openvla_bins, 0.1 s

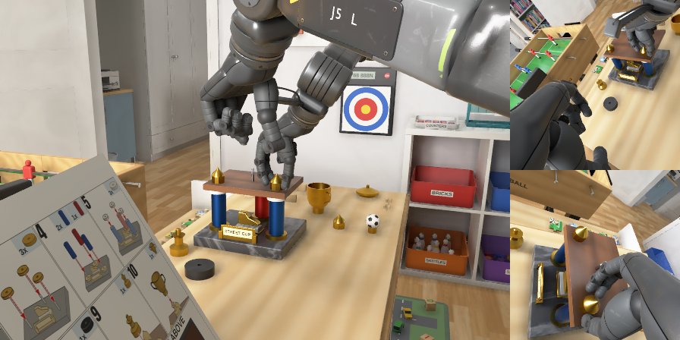R 40 20 883, 0 96 26, -60 -21 78, 28, tips 12 24 124, 24 67 125, 6 67 124, -10 41 58, -22 40 53. L 1 -24 591, 12 94 32, 53 22 -82, 28, tips 16 -17 107, 16 -76 108, 6 -44 74, -10 -40 66, -21 -39 60. Base. Camera 1125, 0 -97 -25

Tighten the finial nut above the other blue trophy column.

128 128 128 128 95 119 77 128 129 128 128 128 128 128 128 128 128 128 128 128 127 130 128 128 128 128 128 128 73 128 128 128 128 128 128 128 128 128 128 128 128 128 128 128 128 128 128
